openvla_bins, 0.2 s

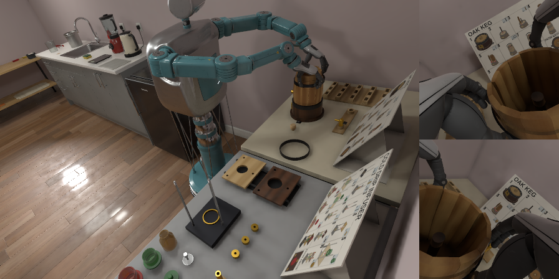R 476 -262 1182, 26 68 69, 89 10 -44, 52, tips 20 14 124, 23 76 125, 6 86 125. L 547 -353 1284, 8 89 44, -81 -20 55, 59, tips 22 -10 125, 23 -83 126, 6 -86 125. Base. Camera 1575, -21 -77 -60

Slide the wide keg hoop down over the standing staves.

128 128 128 128 128 128 99 127 126 129 128 131 128 128 128 128 128 128 128 128 128 128 117 126 129 129 128 128 128 128 128 128 128 128 128
